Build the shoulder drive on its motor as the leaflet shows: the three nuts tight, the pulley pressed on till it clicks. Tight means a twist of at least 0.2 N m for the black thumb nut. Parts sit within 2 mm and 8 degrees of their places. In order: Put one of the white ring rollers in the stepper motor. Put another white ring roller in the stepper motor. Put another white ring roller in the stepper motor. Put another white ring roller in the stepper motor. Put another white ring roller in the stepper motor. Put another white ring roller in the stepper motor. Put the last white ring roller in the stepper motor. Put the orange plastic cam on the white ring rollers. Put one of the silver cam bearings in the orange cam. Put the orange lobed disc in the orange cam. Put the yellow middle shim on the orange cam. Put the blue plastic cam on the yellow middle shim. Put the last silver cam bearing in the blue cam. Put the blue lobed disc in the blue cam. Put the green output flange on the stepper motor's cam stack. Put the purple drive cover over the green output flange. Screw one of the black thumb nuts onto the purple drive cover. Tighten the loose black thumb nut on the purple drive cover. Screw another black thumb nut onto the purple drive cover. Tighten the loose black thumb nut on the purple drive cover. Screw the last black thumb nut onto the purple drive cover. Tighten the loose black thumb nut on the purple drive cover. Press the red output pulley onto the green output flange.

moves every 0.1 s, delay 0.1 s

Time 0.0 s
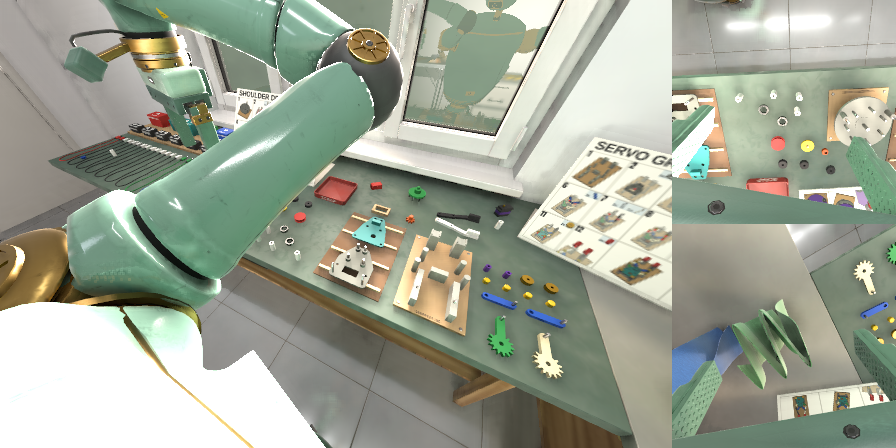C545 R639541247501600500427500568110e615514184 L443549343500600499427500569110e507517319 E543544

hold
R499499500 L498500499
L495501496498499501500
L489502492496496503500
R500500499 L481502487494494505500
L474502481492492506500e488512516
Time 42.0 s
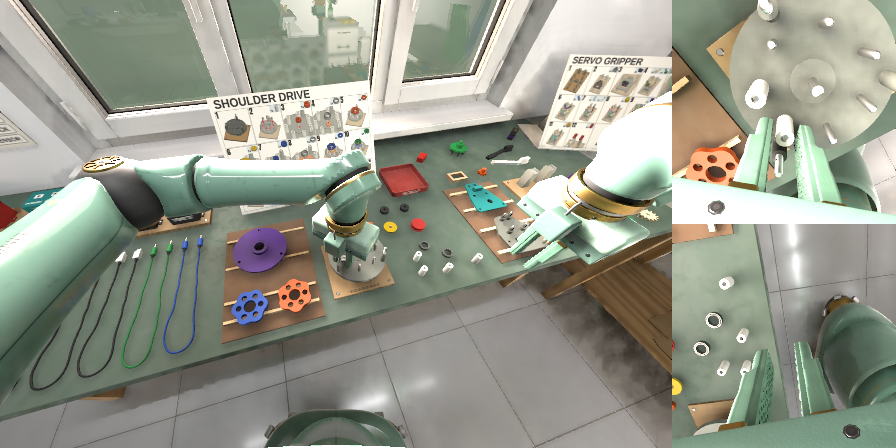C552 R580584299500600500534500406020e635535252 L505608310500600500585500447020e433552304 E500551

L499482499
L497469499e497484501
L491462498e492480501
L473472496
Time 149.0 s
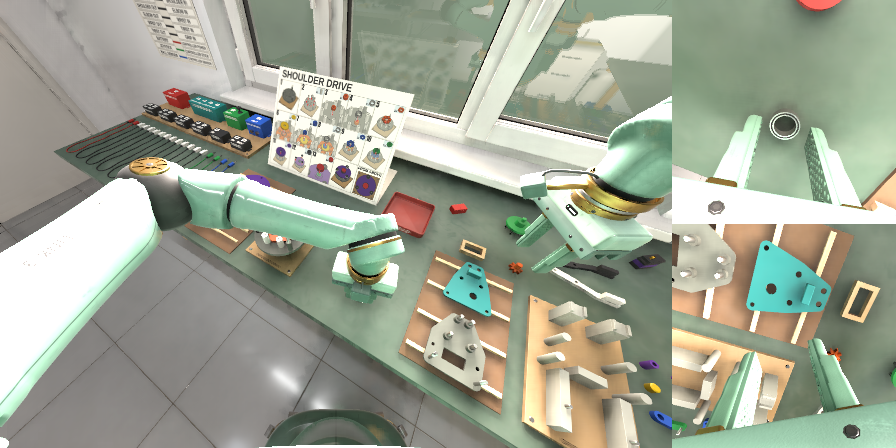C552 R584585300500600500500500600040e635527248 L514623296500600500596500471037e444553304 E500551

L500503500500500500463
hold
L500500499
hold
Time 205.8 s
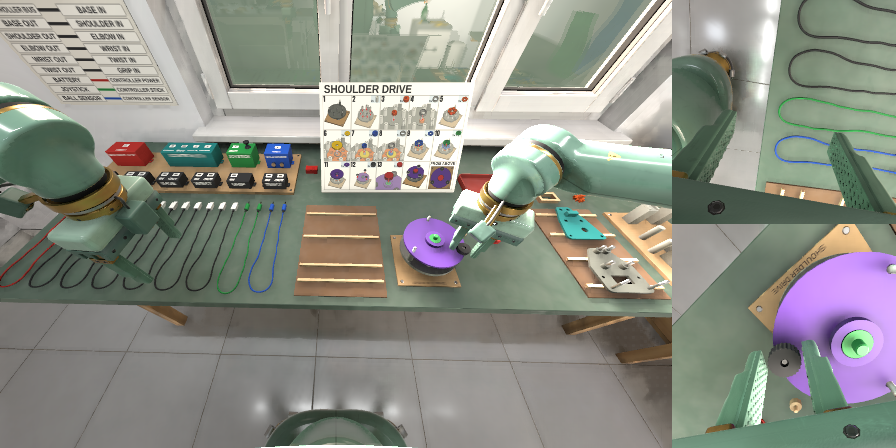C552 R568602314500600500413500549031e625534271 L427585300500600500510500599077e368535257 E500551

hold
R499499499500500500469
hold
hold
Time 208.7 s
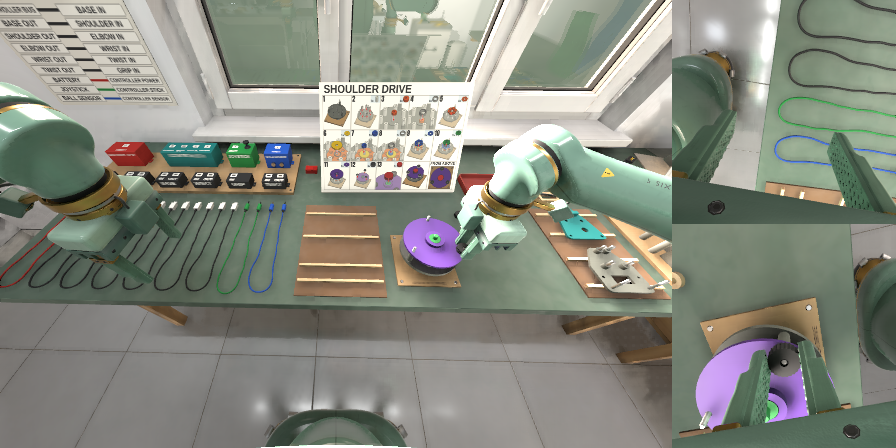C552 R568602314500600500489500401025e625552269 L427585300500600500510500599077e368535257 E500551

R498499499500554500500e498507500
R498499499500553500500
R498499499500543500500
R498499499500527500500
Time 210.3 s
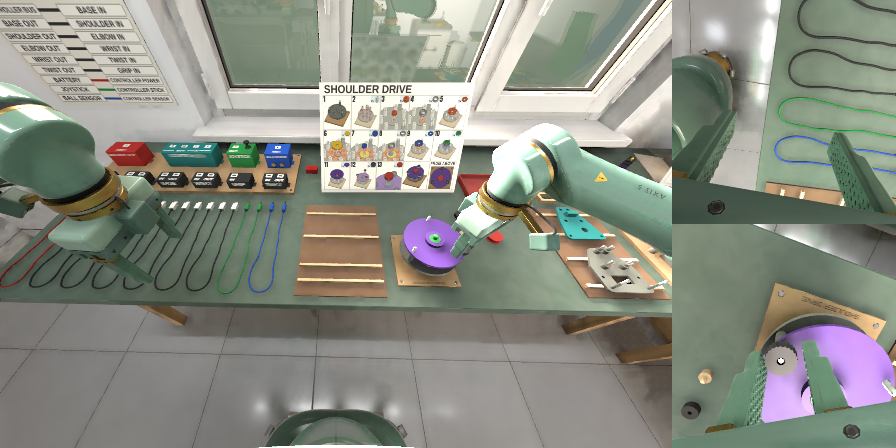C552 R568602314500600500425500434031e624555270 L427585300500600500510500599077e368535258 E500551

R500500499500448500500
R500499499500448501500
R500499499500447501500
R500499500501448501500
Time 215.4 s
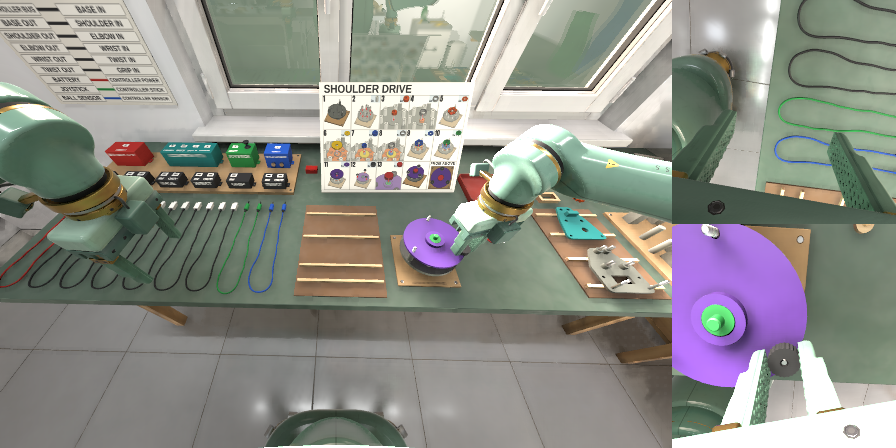C552 R568602314499600501599500515025e626543270 L427585300500600500510500599077e368535257 E500551

R500499497499553499500
R499499497499553499500
R499499498499553499500
R499499498499553500500
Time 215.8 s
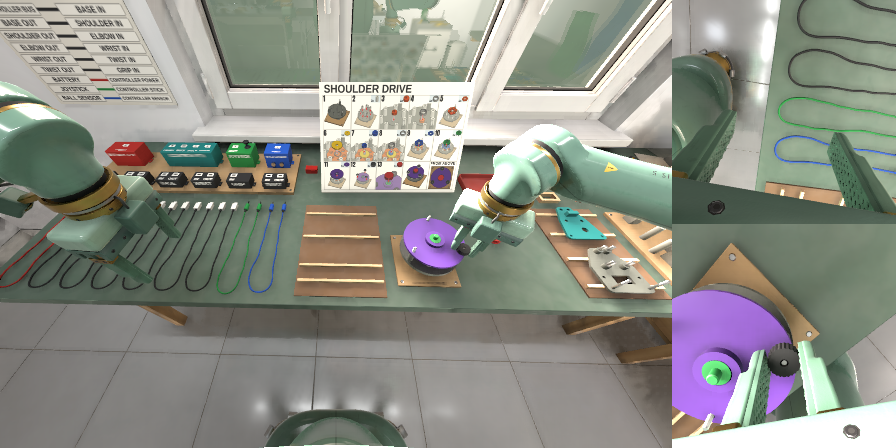C552 R568602314500600500572500430025e625547270 L427585300500600500510500599077e368535257 E500551

R499499498500553500500
R499499498500553500500
R499499498499552500500
R499499498499552500500e498506500
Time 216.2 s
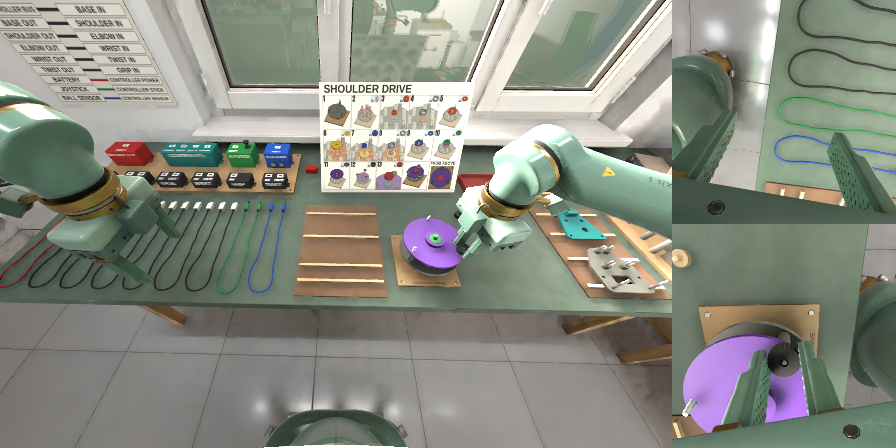C552 R568602314500600501498501400025e625552269 L427585300500600500510500599077e368535257 E500551

R498499498499553500500
R498499498499554500500
R498499499499553500500
R499499499500542500500
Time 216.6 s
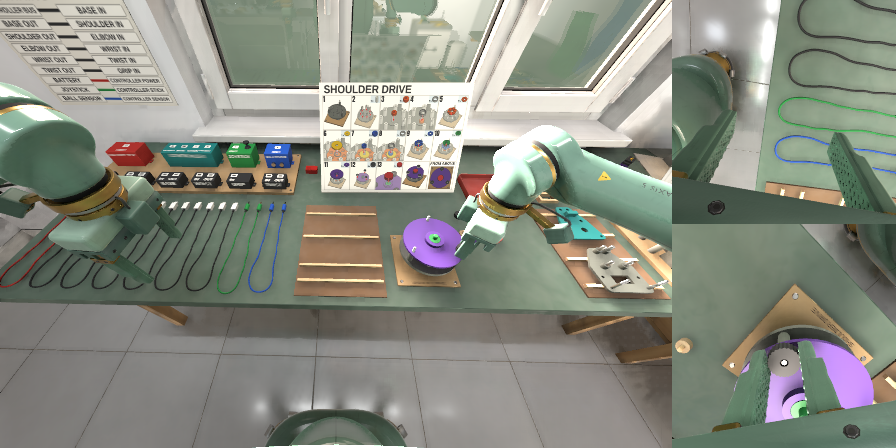C552 R568602314500600500426500433025e624556269 L427585300500600500510500599077e368535257 E500551

R499499499500526500500
R499499499500513500500
hold
hold
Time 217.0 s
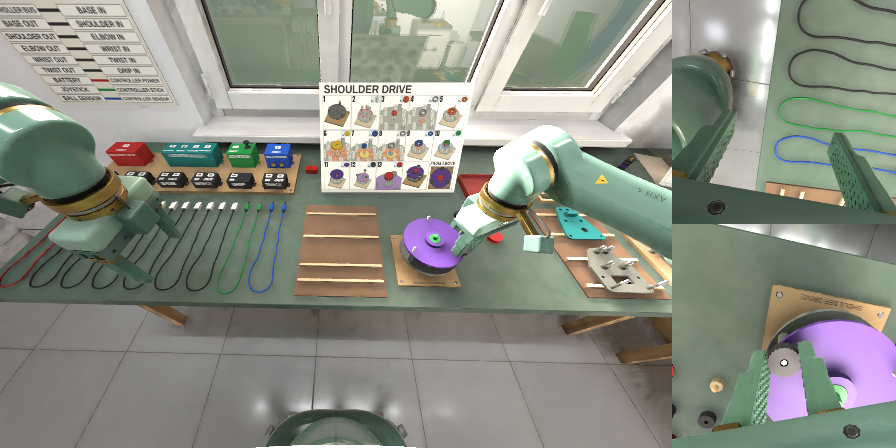C552 R568602314500600500407500462025e624557269 L427585300500600500510500599077e368535258 E500551

R499499499500500500514
R499499499500500500506
hold
R500499500500499500500
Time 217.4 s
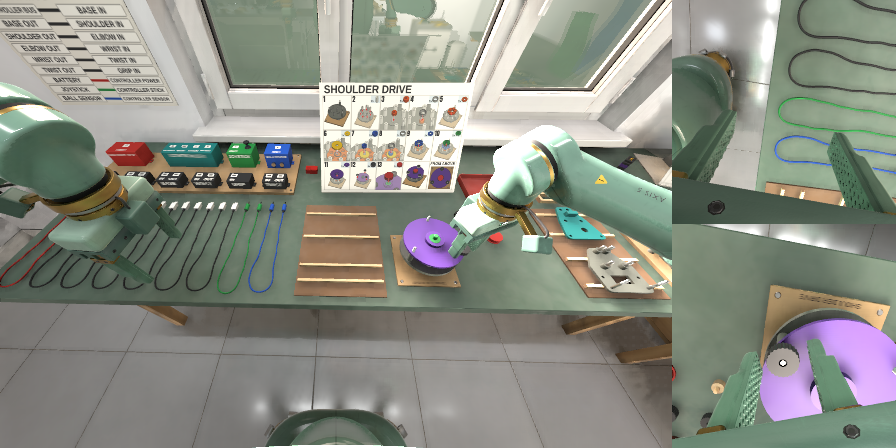C552 R568602314500600500407500464031e624557269 L427585300500600500510500599077e368535258 E500551

R500499500500496500500
R500500499500477500500
R500500499500457500500
R500499500500450501500
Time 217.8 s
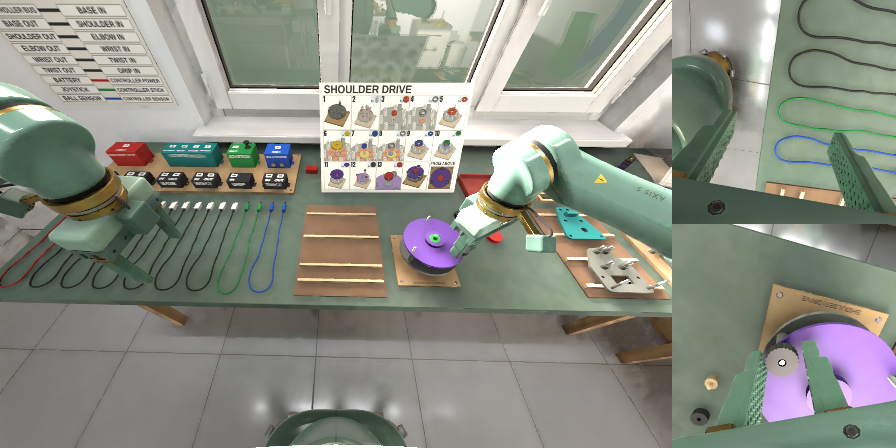C552 R568602314500600500419500442031e624555269 L427585300500600500510500599077e368535258 E500551

R500499500500448501500
R501499499500448501500
R500499499500448500500
R500499500501448500500
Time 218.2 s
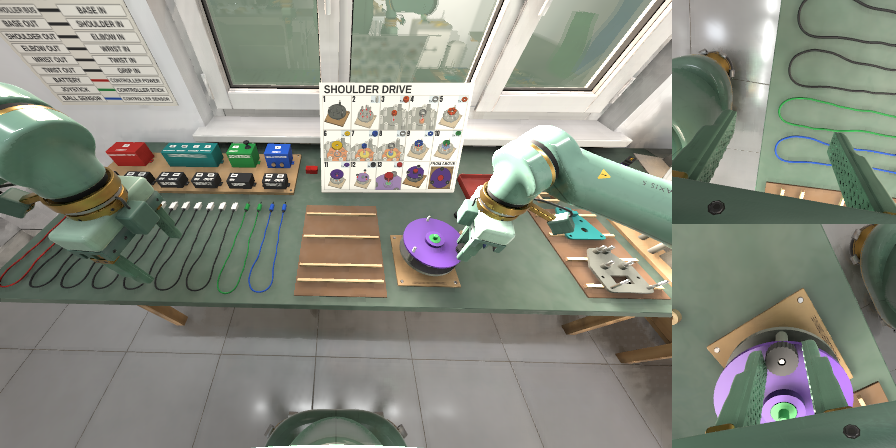C552 R568602314500600500485500401031e625551270 L427585300500600500510500599077e368535258 E500551

R500500500500447501500
R500500499500448501500
R500499500500448501500
R500499500500448500500
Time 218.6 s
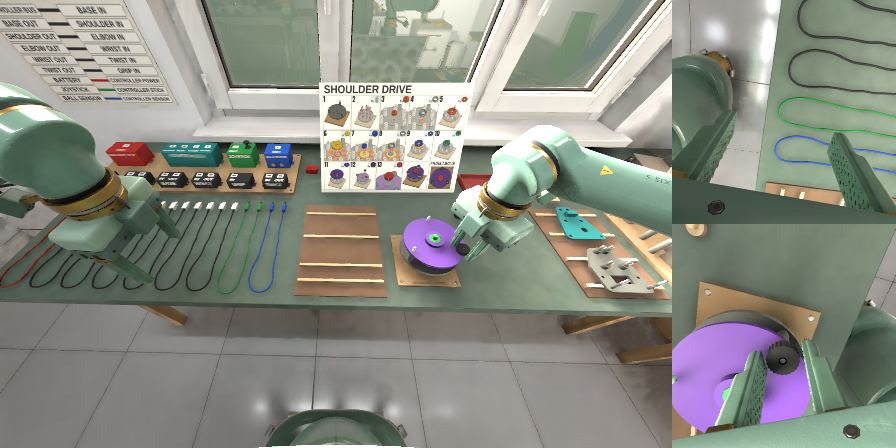C552 R568602314500600500561500421031e625548270 L427585300500600500510500599077e368535258 E500551

R500499500501447500500
R500499499501448501500
R501499499500448501500
R501500500500447500500
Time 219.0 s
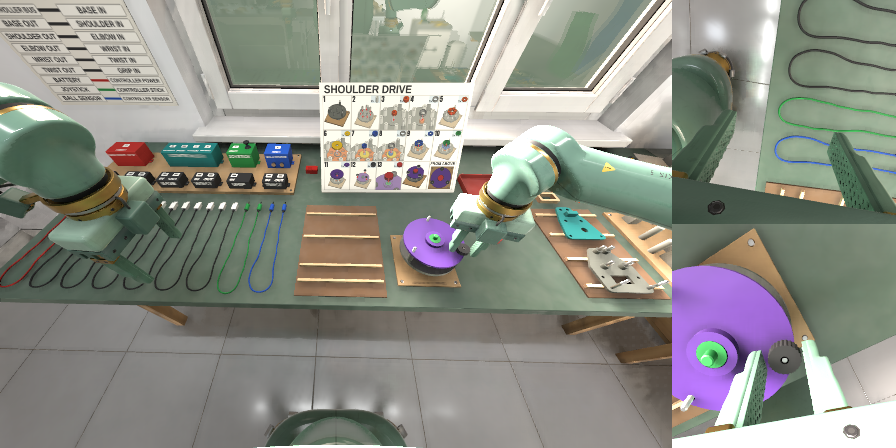C552 R568602314500600500598500480031e626545270 L427585300500600500510500599077e368535258 E500551

R500500500500447500500
R500499500500448501500
R500499499500448501500
R500499499500448501500e500490501
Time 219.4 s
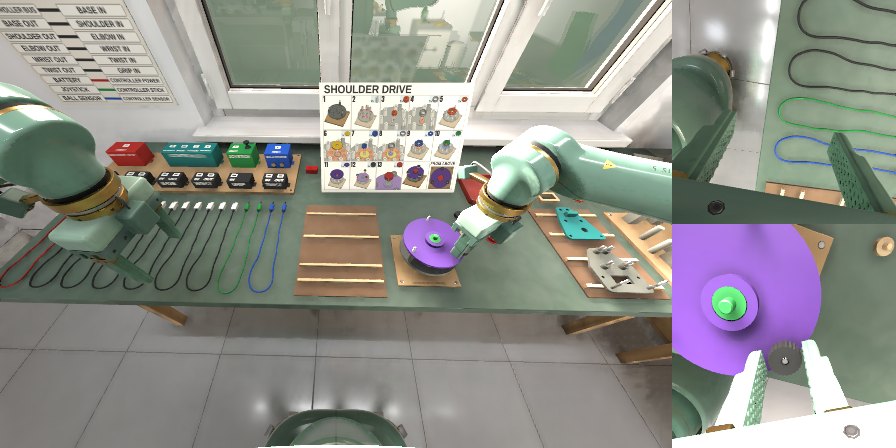C552 R568602314500600500576500565031e626541270 L427585300500600500510500599077e368535258 E500551

R500499499500448500500
R500499500500448500500
R500499500500448501500
R500499500500448501500
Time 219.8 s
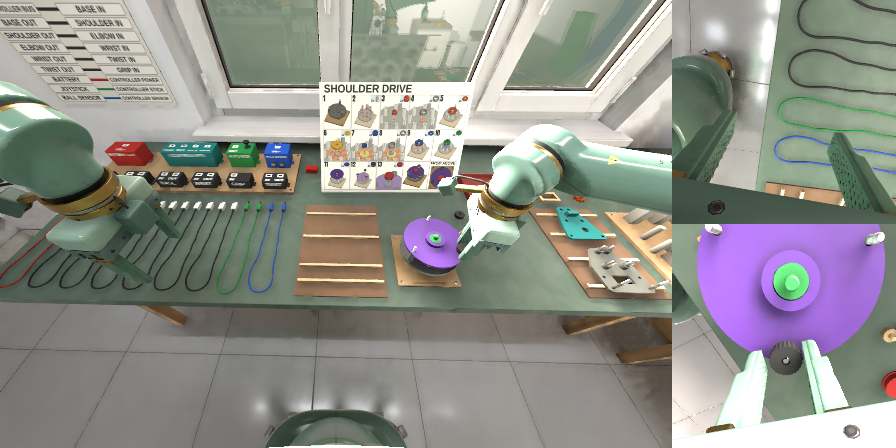C552 R568601314500600500506500600031e626537271 L427585300500600500510500599077e368535257 E500551

R500500499500448500500
R500500500500447500500
R500500500500449500500
R501500499500462500500
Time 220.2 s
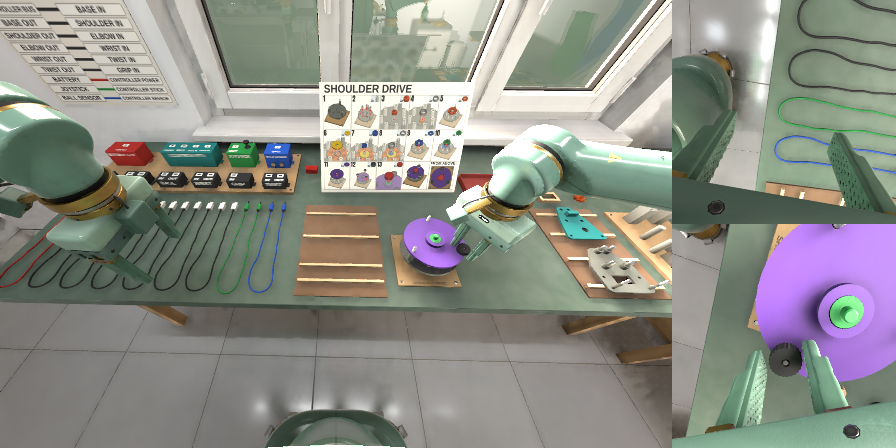C552 R568602314500600500432500574031e625535271 L427585300500600500510500599077e368535257 E500551

R501500499500477500500
R500499499500489500500
hold
hold
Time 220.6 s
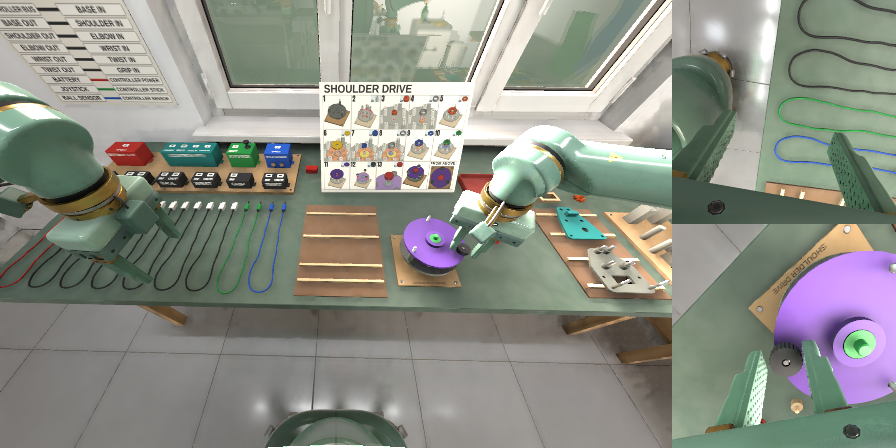C552 R568602313500600501413500549031e625534271 L427585300500600500510500599077e368535257 E500551

R500500500499500500469
hold
R501500499500500500500
hold
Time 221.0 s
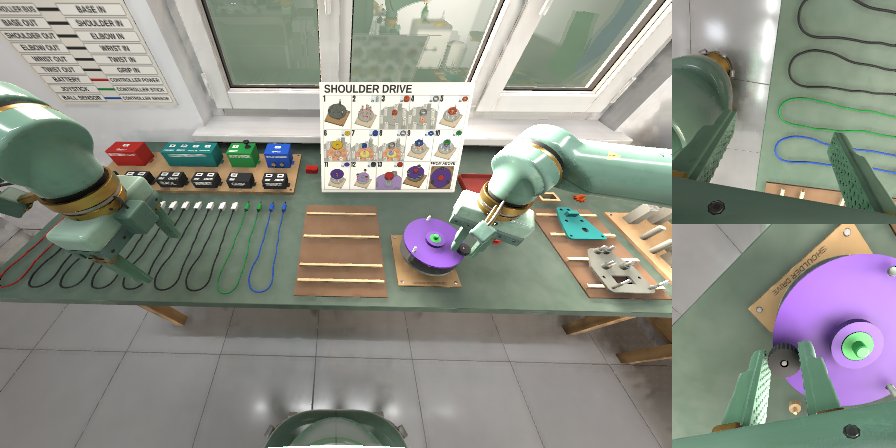C552 R568602314500600500413500549025e625534271 L427585300500600500510500599077e368535257 E500551

R501500499500504500500
R501500499500523500500
R501500499500543500500
R501500499500552499500e501503499
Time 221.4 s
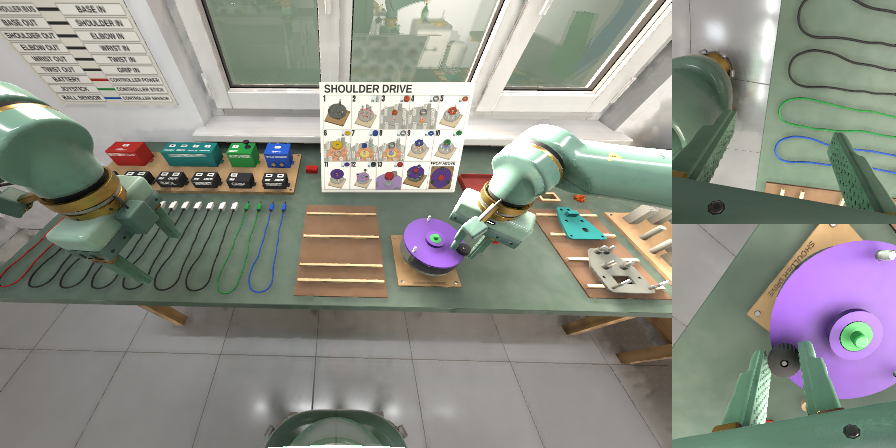C552 R568602314500600500434500575025e625536271 L427585300500600500510500599077e368535257 E500551

R501500499500554499500
R501500499500554499500
R502500499500554499500
R502500498500554499500
